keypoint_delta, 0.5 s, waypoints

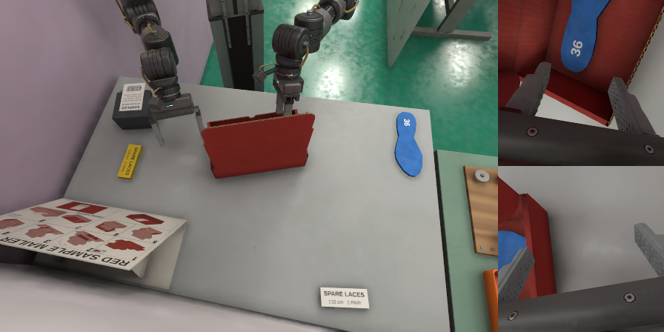R -235 677 385, 11 80 -59, -98 0 -18, 110. L 61 678 454, -7 89 -44, -19 42 89, 64. Base. Camera 798, -5 92 40, 100 6 0

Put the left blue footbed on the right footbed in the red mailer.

R500500500 L628491523503500491577502517 B500500500
